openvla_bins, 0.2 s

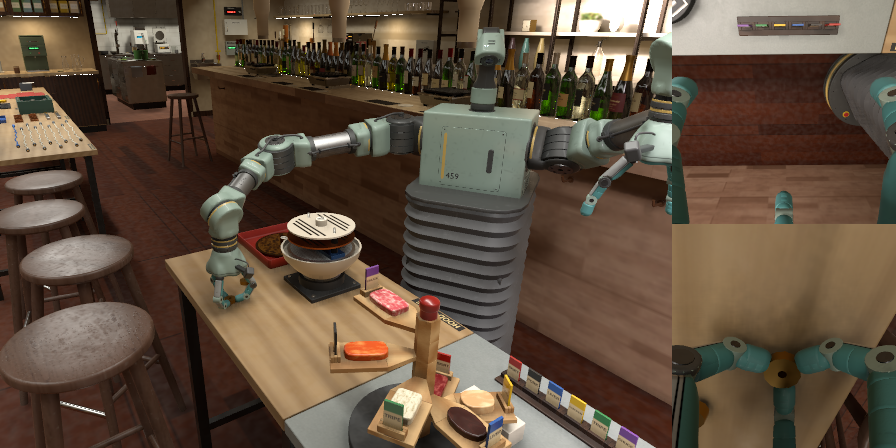R -261 194 1201, 0 93 37, -96 10 -27, 21, tips 0 -20 132, 16 9 131, -16 9 131. L 481 -11 756, 0 93 37, -89 -17 42, 142, tips 0 82 147, 71 -41 147, -71 -41 147. Base. Camera 1411, 0 -93 -37

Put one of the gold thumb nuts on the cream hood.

128 121 125 128 128 128 12 128 129 127 128 128 128 128 128 128 128 128 128 128 128 128 255 128 128 128 128 128 128 128 128 128 128 128 128
